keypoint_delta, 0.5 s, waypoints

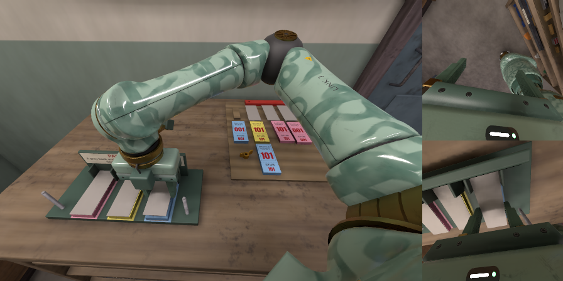R -118 333 200, 0 100 0, 100 0 -5, 49. L -436 329 -175, 0 100 0, 80 0 60, 110. Base. Head -37 41. Camera 387, 0 66 75, 100 0 0

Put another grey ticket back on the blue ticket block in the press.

R500511501487500500513500498 L500500500 B500500500
